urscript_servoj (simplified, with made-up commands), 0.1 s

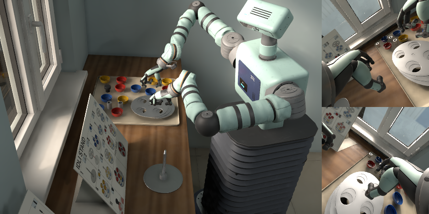R joints 83 101 -92 136 55 -50 111, 443 -297 148, 8 26 -96, 98 -21 2, 26, tips 13 12 91, 13 66 92, 5 36 63. L joints 87 17 -73 101 69 -93 124, 437 -154 144, -6 -25 -97, -98 21 0, 27, tips 13 -12 90, 13 -66 91, 5 -37 62. Torso joints 222. Base. Camera 842 1094 1070, -25 -77 -58, -96 28 5
right: servoj([1.4433, 1.7589, -1.6112, 2.3690, 0.9653, -0.8755, 1.9305])
right: rq_move(172)
right: set_thumb([0.013, 0.012, 0.091])
right: set_index([0.013, 0.066, 0.092])
right: set_middle([0.005, 0.036, 0.063])
left: servoj([1.5197, 0.3048, -1.2760, 1.7642, 1.2083, -1.6219, 2.1615])
left: rq_move(171)
left: set_thumb([0.013, -0.012, 0.090])
left: set_index([0.013, -0.066, 0.091])
left: set_middle([0.005, -0.037, 0.062])
set_torso([0.222])
set_base([0.000, 0.000, 0.0000])

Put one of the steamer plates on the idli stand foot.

right: servoj([1.3231, 1.7742, -1.6337, 2.3206, 0.7653, -0.7402, 1.9838])
right: rq_move(171)
right: set_index([0.013, 0.066, 0.091])
left: servoj([1.4831, 0.1691, -1.3012, 1.5783, 1.0782, -1.4967, 2.0869])
left: rq_move(172)
left: set_middle([0.005, -0.037, 0.063])
set_base([0.000, 0.000, 0.0002])
